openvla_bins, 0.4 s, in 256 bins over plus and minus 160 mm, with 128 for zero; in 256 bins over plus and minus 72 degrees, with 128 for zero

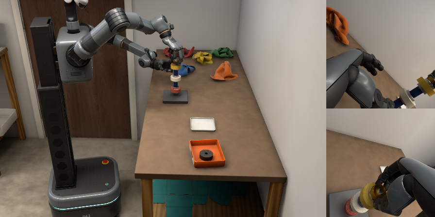R 69 -259 1925, 1 87 49, 70 34 -62, 24, tips 12 26 123, 25 68 125, 6 66 124, -13 41 58. L 36 -239 2106, 25 47 -85, -97 12 -22, 68, tips 16 -4 123, 27 -89 125, 6 -89 124, -13 -41 66. Camera 934, 0 -88 -48

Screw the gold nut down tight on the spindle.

128 122 125 128 129 128 81 126 121 129 129 135 129 128 133 129 128 127 129 128 128 128 128 128 128 179 128 128 128 128 128 128 128 128 128 128 128 128
